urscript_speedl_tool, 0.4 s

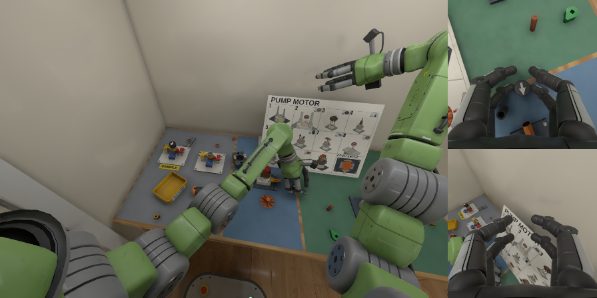R 327 263 536, -53 57 63, 77 1 64, 30, tips 18 -23 147, 18 23 146, -18 23 146, -18 -23 147. L 296 599 335, 46 84 -29, -53 0 -85, 18, tips 18 17 147, 18 -17 146, -18 -21 148, -18 21 148. Base. Camera 625, 0 75 67, 100 0 0

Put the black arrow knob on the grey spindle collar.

speedl(in_tool([0.000, 0.000, 0.000, 0.00, 0.00, 0.00]), a=5) # right
rq_move(194) # right
set_thumb([0.000, 0.000, 0.000]) # right
set_index([0.000, 0.000, 0.000]) # right
set_middle([0.000, 0.000, 0.000]) # right
set_ring([0.000, 0.000, 0.000]) # right
speedl(in_tool([0.025, 0.001, -0.042, 0.00, 0.00, 0.00]), a=5) # left
rq_move(215) # left
set_thumb([0.000, 0.000, 0.000]) # left
set_index([0.000, 0.000, 0.000]) # left
set_middle([0.000, 0.005, -0.001]) # left
set_ring([0.000, -0.007, -0.002]) # left
set_base([0.000, 0.000, 0.000])
